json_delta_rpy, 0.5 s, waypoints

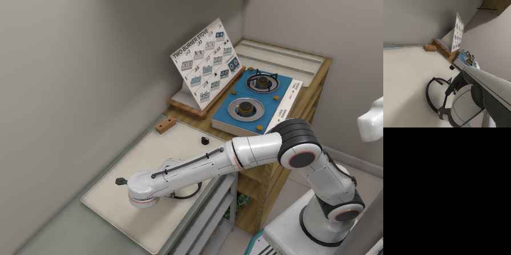R 464 373 56, 6 -11 -99, 50 -86 12, 23, tips 21 37 176, 21 98 178, 9 64 89, -14 60 80, -31 59 72. Base. Camera -77 595 942, 60 -36 -71, -58 -81 -8

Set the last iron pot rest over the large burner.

{"arm": {"position": {"x": 11.9, "y": -72.1, "z": 61.4}, "rotation": {"roll": 0.3, "pitch": -0.2, "yaw": 6.2}, "grip": 0.06, "thumb": {"thumb_x": 4.3, "thumb_y": 39.0, "thumb_z": -13.2}, "index": {"index_x": 6.4, "index_y": -38.9, "index_z": -13.3}, "middle": {"middle_x": 0.0, "middle_y": 0.1, "middle_z": 0.0}, "ring": {"ring_x": -0.2, "ring_y": 0.3, "ring_z": -0.1}, "little": {"little_x": 0.5, "little_y": 0.0, "little_z": -0.2}}, "base": {"forward": 0.0, "left": -0.1, "turn_left": 0.0}}
